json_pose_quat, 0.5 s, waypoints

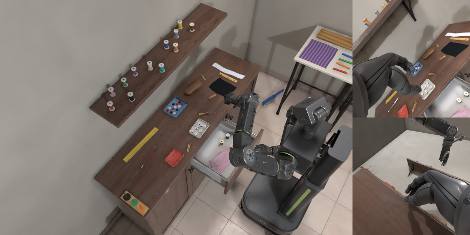R 261 71 211, 71 55 -43, 34 27 90, 4, tips 12 31 105, 20 47 105, 5 47 105, -9 34 56, -18 33 50. L 473 52 572, 17 -5 -98, -95 24 -17, 40, tips 12 -13 105, 20 -66 106, 5 -66 105, -8 -34 55, -18 -33 50. Base. Camera 69 959 1903, 38 -41 -83, -80 -60 -7
{"right": {"position": [0.261, 0.071, 0.211], "rotation": [0.236, 0.374, 0.760, 0.477], "gripper": 0.004, "thumb": [0.012, 0.031, 0.105], "index": [0.020, 0.047, 0.105], "middle": [0.005, 0.047, 0.105], "ring": [-0.009, 0.034, 0.056], "little": [-0.018, 0.033, 0.050]}, "left": {"position": [0.473, 0.052, 0.572], "rotation": [0.051, -0.610, 0.787, -0.070], "gripper": 0.040, "thumb": [0.012, -0.013, 0.105], "index": [0.020, -0.066, 0.106], "middle": [0.005, -0.066, 0.105], "ring": [-0.008, -0.034, 0.055], "little": [-0.018, -0.033, 0.050]}, "base": [0.000, 0.000, 0.000]}

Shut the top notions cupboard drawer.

{"right": {"position": [0.313, 0.071, 0.148], "rotation": [0.232, 0.372, 0.763, 0.475], "thumb": [0.013, 0.031, 0.104], "index": [0.020, 0.048, 0.106], "little": [-0.017, 0.033, 0.050]}, "left": {"position": [0.472, 0.052, 0.572], "gripper": 0.041, "thumb": [0.012, -0.012, 0.105]}}
